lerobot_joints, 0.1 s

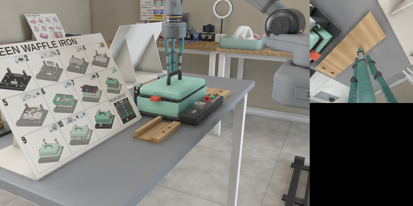R joints 43 -34 44 77 -19 70 -119, 609 -178 83, -1 0 -100, 100 1 -1, 31. Torso joints 710. Base. Camera 43 1014 355, 46 -83 -31, -88 -48 0
{"j1.pos": 42.9, "j2.pos": -33.7, "j3.pos": 44.3, "j4.pos": 76.8, "j5.pos": -19.5, "j6.pos": 70.1, "j7.pos": -119.1, "grip.pos": 24, "t1.pos": 710.0, "forward.pos": 0.0, "left.pos": 0.0, "turn_left.pos": 0.0}

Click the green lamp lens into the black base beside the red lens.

{"j1.pos": 43.5, "j2.pos": -34.6, "j3.pos": 44.8, "j4.pos": 78.3, "j5.pos": -18.5, "j6.pos": 67.0, "j7.pos": -117.7, "grip.pos": 24, "t1.pos": 710.0, "forward.pos": 0.0, "left.pos": -0.2, "turn_left.pos": 0.0}
